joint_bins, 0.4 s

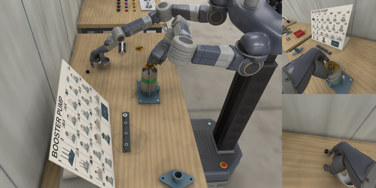R joints 23 79 -102 40 79 -32 54, 756 -188 47, 14 37 -92, 94 -35 0, 19, tips 15 23 125, 16 70 126, 6 44 74, -10 40 66, -22 39 60. L joints 3 104 -96 101 69 -108 161, 458 0 210, 33 -20 -92, -52 -86 0, 8, tips 16 -30 124, 16 -63 125, 7 -45 62, -10 -43 56, -22 -42 51. Torso joints 550. Base. Camera 586 985 959, -6 -71 -70, -100 7 2

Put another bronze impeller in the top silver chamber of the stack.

127 128 128 127 129 128 127 49 128 128 128 128 128 128 128 128 128 128 128 128 128 128 128 129 124 121 131 124 135 130 0 128 128 128 128 128 128 128 128 128 128 128 128 128 128 128 128 128 128 128
